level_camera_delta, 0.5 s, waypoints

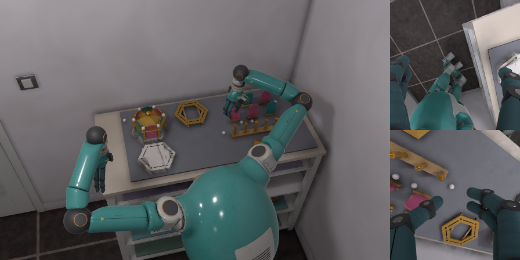R 203 1486 1387, -8 99 -11, -71 -13 -69, 34, tips 0 -26 145, 12 25 147, -12 25 147. L -339 1395 960, 0 100 -1, 16 1 99, 126, tips 0 75 145, 12 -74 147, -12 -74 147. Base. Camera 1682, 1 76 65, 100 -1 0

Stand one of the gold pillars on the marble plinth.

R523543497508502495501t500500500i500500500m500500500 L500500500 B500500500
